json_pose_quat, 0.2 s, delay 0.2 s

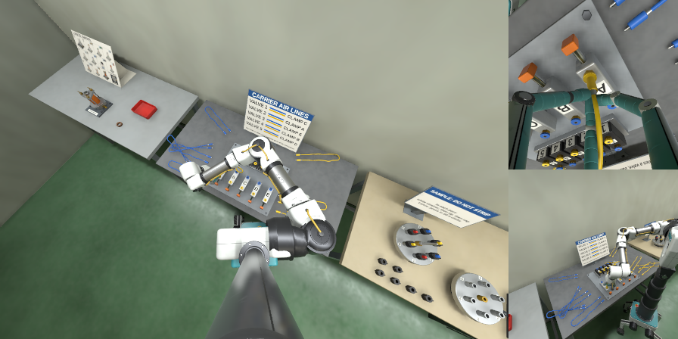R 413 212 96, 27 -29 -92, 96 0 28, 0, tips 0 -10 197, -3 5 198, -4 -2 199. Base. Head -2 69. Camera 32 -3 1143, 36 -1 -93, -4 -100 0
{"arm": {"position": [0.413, 0.212, 0.096], "rotation": [0.203, 0.707, 0.678, -0.006], "gripper": 0.000, "thumb": [0.000, -0.010, 0.197], "index": [-0.003, 0.005, 0.198], "middle": [-0.004, -0.002, 0.199]}, "base": [0.000, 0.000, 0.000], "head": [-0.037, 1.200]}

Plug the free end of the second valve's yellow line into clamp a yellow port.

{"arm": {"position": [0.413, 0.213, 0.096], "rotation": [0.203, 0.707, 0.678, -0.005], "gripper": 0.008, "thumb": [0.000, -0.018, 0.199], "index": [0.004, 0.003, 0.198], "middle": [-0.006, 0.004, 0.198]}}
